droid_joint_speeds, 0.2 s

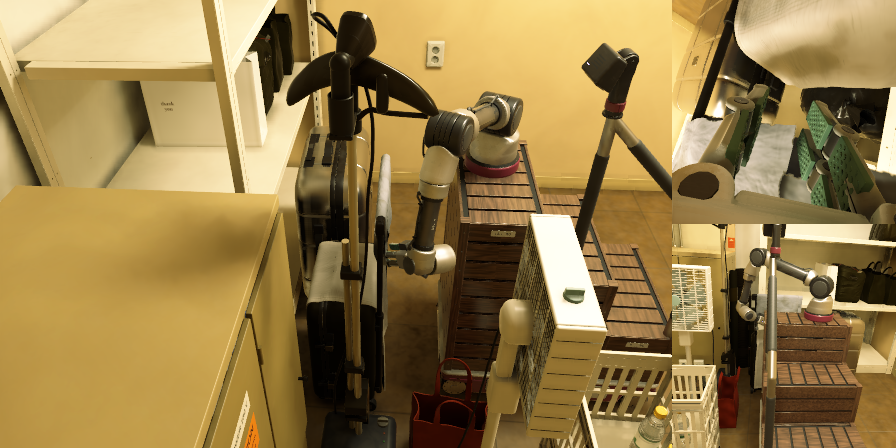R joints -64 67 98 118 -66 -16, 591 214 688, 59 -63 -50, 72 69 -1, 39. Camera 553 1667 1955, 11 -78 -62, -99 -11 -4

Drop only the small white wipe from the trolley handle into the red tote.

[0.01, -0.01, 0.01, 0.00, 0.01, -0.01, 1.00]
